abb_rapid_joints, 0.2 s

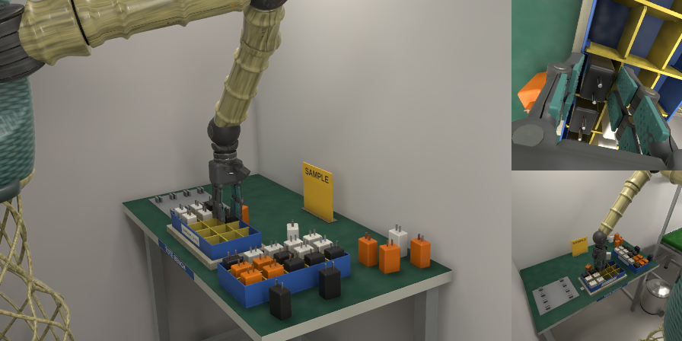R joints 106 37 31 113 -95 -40 0, 613 -242 79, -2 1 -100, -94 35 2, 40. Torso joints 844. Base. Camera -500 -1354 674, 71 64 -29, 66 -75 -5
MoveAbsJ [106.2,37.5,31.0,112.7,-95.1,-40.0,0.2], vmax, fine, tool0;
g_MoveTo 39.7;
Set_torso [844.3];
Set_base [0.0,0.0,0.0];

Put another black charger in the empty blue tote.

MoveAbsJ [106.7,37.6,31.0,112.9,-94.7,-40.1,-0.1], vmax, fine, tool0;
g_MoveTo 33.7;
